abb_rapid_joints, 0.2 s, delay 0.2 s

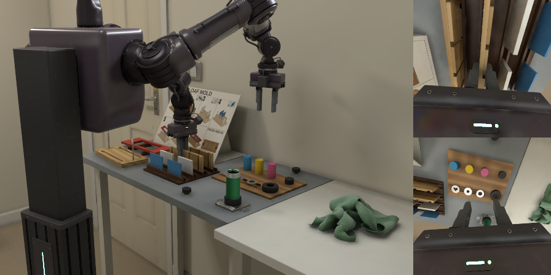R joints 133 39 -140 86 -72 33 128, 542 -319 271, 0 0 -100, 0 -100 0, 43. L joints 100 2 -128 78 -55 18 61, 511 13 64, -1 0 -100, -96 28 1, 12. Torso joints 815. Base. Camera -869 -960 570, 82 51 -25, 53 -85 0
T_ROB_R: MoveAbsJ [132.8,38.7,-140.5,86.4,-71.8,33.2,128.3], vmax, fine, tool0;
T_ROB_R: g_MoveTo 42.6;
T_ROB_L: MoveAbsJ [100.4,2.5,-128.0,78.1,-54.9,17.5,61.3], vmax, fine, tool0;
T_ROB_L: g_MoveTo 11.8;
Set_torso [815.1];
Set_base [0.0,0.0,0.0];

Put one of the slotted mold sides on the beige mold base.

T_ROB_R: MoveAbsJ [132.9,38.8,-140.5,86.5,-71.8,33.1,128.4], vmax, fine, tool0;
T_ROB_L: MoveAbsJ [101.9,3.0,-127.2,79.2,-55.9,18.2,61.5], vmax, fine, tool0;
T_ROB_L: g_MoveTo 0.0;
Set_base [0.0,-0.1,0.0];
